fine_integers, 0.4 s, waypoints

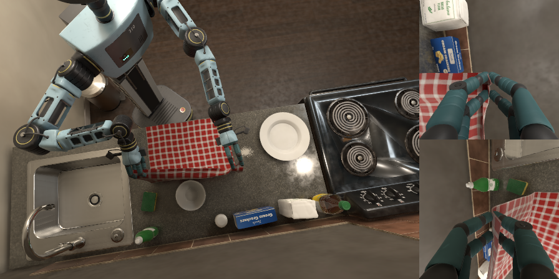R 479 -401 1236, 50 -51 -70, -49 49 -71, 0, tips 18 0 130, 19 11 133, -19 12 131, -19 1 128. L 762 -139 1242, 81 -57 -16, 7 -18 98, 0, tips 18 4 132, 19 -6 133, -19 -6 133, -19 7 132. Camera 740 -278 2153, -13 17 -98, 81 59 -1
47857,-40111,123639,-10145,24498,-10309,0,1820,17,12990,1857,1060,13260,-1857,1247,13093,-1857,53,12821,76169,-13924,124221,16416,7410,7750,0,1847,422,13163,1857,-619,13251,-1857,-634,13255,-1857,655,13248

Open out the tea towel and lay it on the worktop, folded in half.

45839,-38143,117240,-10359,25111,-9369,0,1876,2195,11609,1857,-2755,10606,-1857,-2138,10944,-1857,2807,10683,74081,-11765,117838,17295,7791,7059,4,1862,-2128,11555,1857,3177,10465,-1857,3152,10418,-1857,-3168,10422
